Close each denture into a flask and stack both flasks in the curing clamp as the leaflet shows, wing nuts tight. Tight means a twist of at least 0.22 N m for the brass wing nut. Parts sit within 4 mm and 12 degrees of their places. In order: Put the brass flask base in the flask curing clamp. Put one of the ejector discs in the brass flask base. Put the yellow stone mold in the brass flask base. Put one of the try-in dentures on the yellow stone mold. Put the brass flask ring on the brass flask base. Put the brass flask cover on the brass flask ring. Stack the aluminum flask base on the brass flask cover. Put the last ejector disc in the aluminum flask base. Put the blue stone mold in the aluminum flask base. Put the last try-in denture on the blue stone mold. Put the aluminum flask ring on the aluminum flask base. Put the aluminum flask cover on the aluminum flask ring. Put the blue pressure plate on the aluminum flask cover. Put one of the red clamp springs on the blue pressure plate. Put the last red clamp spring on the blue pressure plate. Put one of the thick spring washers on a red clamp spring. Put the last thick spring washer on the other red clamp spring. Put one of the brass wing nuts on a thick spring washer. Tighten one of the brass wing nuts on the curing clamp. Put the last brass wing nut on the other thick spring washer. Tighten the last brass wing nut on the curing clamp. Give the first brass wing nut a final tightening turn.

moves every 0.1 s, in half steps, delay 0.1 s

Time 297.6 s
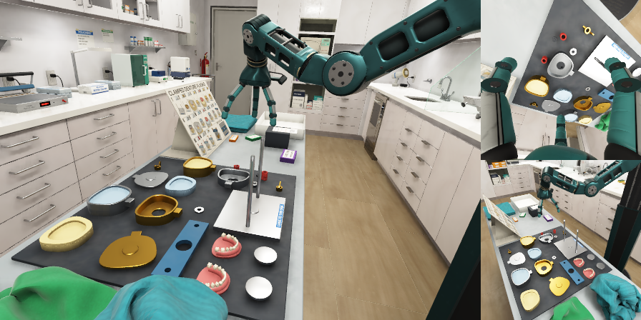C523 R509547452495600493483492402148t500416653i573542653m427542653e557510400

R529492518509486493500
R517496509505492496500
hold
hold
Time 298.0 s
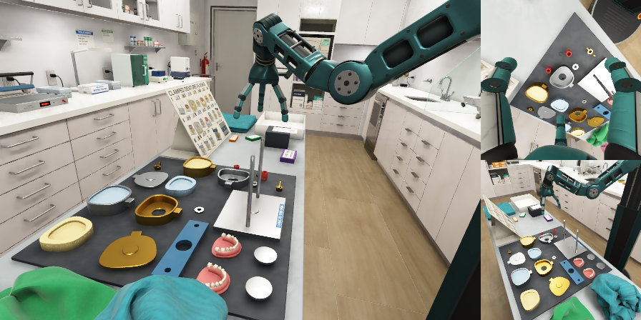C523 R516545457500600500494500400148t500416653i573542653m427542653e561514399

hold
B500500502
B498500510
B496500521
B493500533
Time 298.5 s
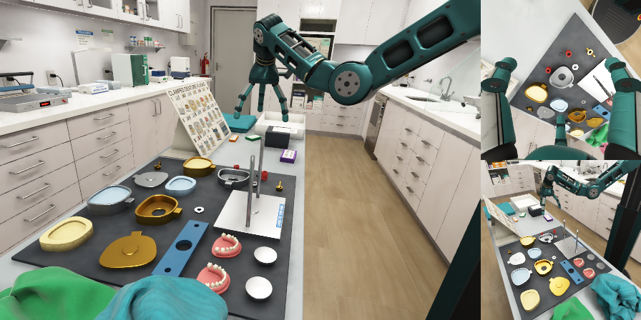C523 R516545456500600500496500400148t500416653i573542653m427542653e561514399

R500498497 B492500543
B490500552
B488499561
R499500498 B486499568
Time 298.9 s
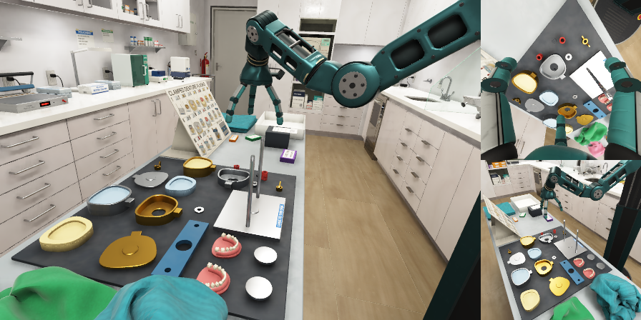C523 R508545442500600500507500400148t500416653i573542653m427542653e560514391

B485499574
B485499578
R502500499 B484499582
R500500497 B483499583
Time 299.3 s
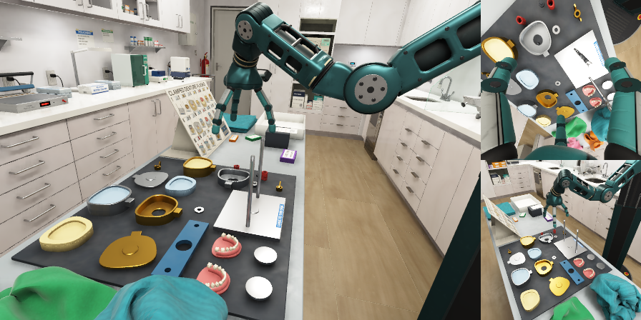C523 R499545415500600500528500404148t500416653i573542653m427542653e560514376

B483499582
B484499581
B485499578
R498500501 B486499574
